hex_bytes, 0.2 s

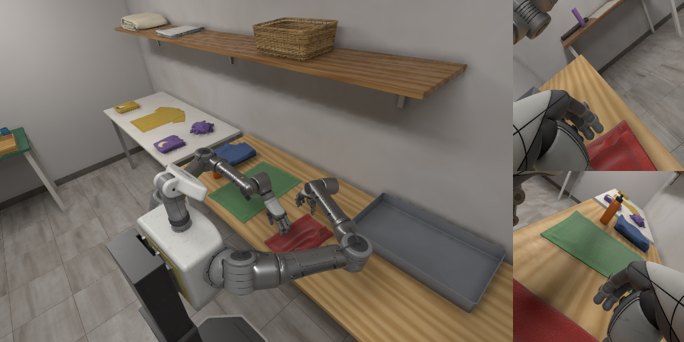R 153 994 1031, -2 100 2, -61 -3 79, 67, tips 12 10 134, 25 92 135, 7 92 135, -12 93 131. L 2 995 916, 2 100 -3, -60 4 80, 67, tips 12 -9 134, 25 -92 135, 7 -92 135, -12 -93 132. Base. Camera 1131, -5 58 81, 100 9 0

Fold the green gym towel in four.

7FF8018097F88088005A78008008008008008008008008008008008008007FB80180080080059E8008008008008008008008008008008008007F2AA77EF
